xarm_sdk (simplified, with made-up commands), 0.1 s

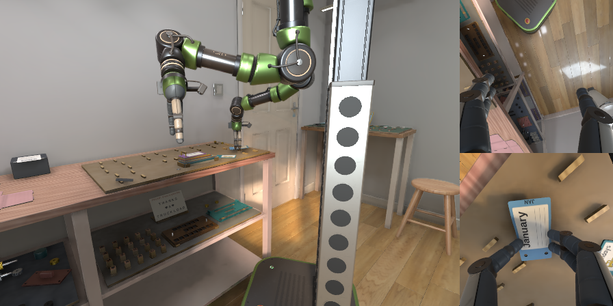R 392 -323 41, 0 0 -100, -42 91 0, 39, tips 0 -30 146, 12 26 147, -12 26 146. L 321 392 213, 0 0 -100, -58 82 0, 126, tips 0 75 145, 12 -74 147, -12 -74 147. Base. Camera -19 923 295, 33 -92 -22, -94 -34 -3
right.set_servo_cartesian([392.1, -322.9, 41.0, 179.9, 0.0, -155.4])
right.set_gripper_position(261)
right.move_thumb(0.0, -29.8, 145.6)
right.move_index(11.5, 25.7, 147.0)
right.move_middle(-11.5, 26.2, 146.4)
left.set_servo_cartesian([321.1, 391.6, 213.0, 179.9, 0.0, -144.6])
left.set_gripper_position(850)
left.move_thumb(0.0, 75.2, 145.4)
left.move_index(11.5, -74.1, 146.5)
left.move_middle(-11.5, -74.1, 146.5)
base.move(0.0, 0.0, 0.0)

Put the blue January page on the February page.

right.set_servo_cartesian([392.8, -322.4, 52.2, 179.9, 0.0, -155.4])
right.set_gripper_position(162)
right.move_thumb(0.0, -25.7, 144.7)
right.move_index(11.5, 22.2, 145.3)
right.move_middle(-11.5, 23.3, 145.6)
left.set_servo_cartesian([320.8, 391.8, 213.0, 179.9, 0.0, -144.6])
